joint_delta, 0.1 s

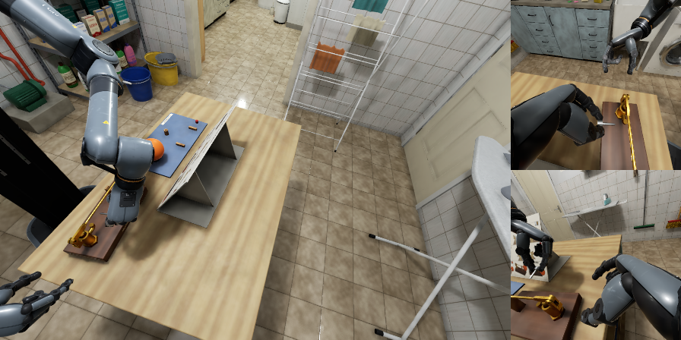R joints 27 29 -30 70 89 -51 -1, 591 -87 893, -32 70 -64, 93 35 -9, 40, tips 17 7 124, 27 85 125, 6 44 75, -13 40 67. L joints 38 32 -40 76 74 -72 4, 563 97 922, -53 -18 -83, -72 61 33, 2, tips 16 -33 124, 24 -57 124, 6 -45 64, -14 -43 57. Torso joints 803. Base. Camera 978 66 1510, -27 56 -78, 81 57 13

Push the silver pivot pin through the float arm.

R500500500501500500500501t500500500i500500500m500500500r500500500 L543427517362564517382498t502493498i499507497m500500500r500500501 B500500500
